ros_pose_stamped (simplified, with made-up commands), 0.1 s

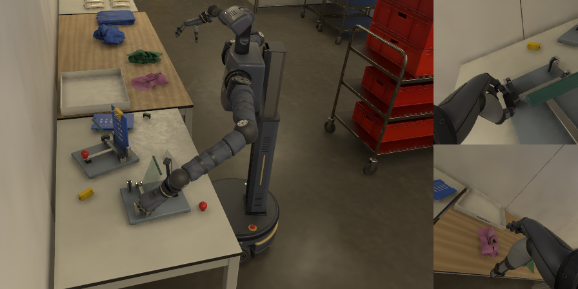R 321 -479 1123, 26 -1 -97, 97 0 26, 96, tips 15 -12 123, 21 106 124, 4 106 125, -13 107 122, -28 104 102. L 437 684 862, 9 -30 -95, -95 -32 1, 19, tips 16 -23 124, 15 -69 124, 7 -45 63, -10 -43 56, -22 -42 51. Base. Camera 271 1880 1986, -6 -82 -56, -100 3 5
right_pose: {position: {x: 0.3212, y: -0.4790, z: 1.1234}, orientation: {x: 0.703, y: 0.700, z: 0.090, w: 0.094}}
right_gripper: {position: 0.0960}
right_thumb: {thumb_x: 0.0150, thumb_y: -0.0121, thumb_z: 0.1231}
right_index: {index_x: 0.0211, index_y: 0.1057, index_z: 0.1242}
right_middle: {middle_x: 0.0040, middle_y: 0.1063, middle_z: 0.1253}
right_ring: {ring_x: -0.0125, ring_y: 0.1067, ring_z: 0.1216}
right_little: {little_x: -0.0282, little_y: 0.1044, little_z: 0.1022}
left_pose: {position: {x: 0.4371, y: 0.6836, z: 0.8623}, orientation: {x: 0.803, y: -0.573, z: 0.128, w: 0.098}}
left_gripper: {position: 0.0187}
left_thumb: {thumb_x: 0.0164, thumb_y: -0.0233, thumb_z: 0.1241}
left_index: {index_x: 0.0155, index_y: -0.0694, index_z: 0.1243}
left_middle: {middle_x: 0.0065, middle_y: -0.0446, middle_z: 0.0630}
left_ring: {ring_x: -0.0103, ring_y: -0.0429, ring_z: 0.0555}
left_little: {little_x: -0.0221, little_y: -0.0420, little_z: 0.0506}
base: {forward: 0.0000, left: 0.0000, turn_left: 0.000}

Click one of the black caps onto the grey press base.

right_pose: {position: {x: 0.3204, y: -0.4798, z: 1.1230}, orientation: {x: 0.703, y: 0.700, z: 0.091, w: 0.094}}
right_thumb: {thumb_x: 0.0149, thumb_y: -0.0120, thumb_z: 0.1231}
right_ring: {ring_x: -0.0126, ring_y: 0.1067, ring_z: 0.1216}
left_pose: {position: {x: 0.4364, y: 0.6825, z: 0.8637}, orientation: {x: 0.805, y: -0.570, z: 0.128, w: 0.099}}
left_gripper: {position: 0.0171}
left_thumb: {thumb_x: 0.0164, thumb_y: -0.0223, thumb_z: 0.1241}
left_index: {index_x: 0.0155, index_y: -0.0695, index_z: 0.1244}
left_middle: {middle_x: 0.0065, middle_y: -0.0446, middle_z: 0.0629}
left_ring: {ring_x: -0.0104, ring_y: -0.0432, ring_z: 0.0552}
left_little: {little_x: -0.0217, little_y: -0.0420, little_z: 0.0506}
